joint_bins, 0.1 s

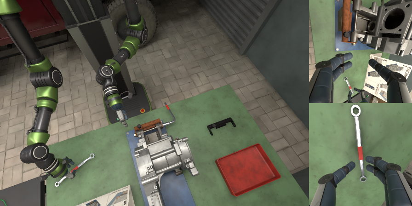R joints 14 15 74 24 -60 138, 599 -322 845, -5 -1 -100, -93 -36 5, 24, tips 0 -21 145, 12 20 147, -12 20 147. L joints -41 -10 114 -59 -52 -121, 503 26 993, 57 4 -82, 82 4 58, 38, tips 0 28 145, 12 -27 146, -12 -27 146. Torso joints 725. Base. Camera 792 117 1682, -43 10 -90, 33 94 -5

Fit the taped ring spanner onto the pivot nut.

128 128 128 128 128 128 48 128 128 128 128 128 128 128 128 128 128 128 128 128 128 128 77 128 128 128 128 128 128 128 128 128 128 127 125 128
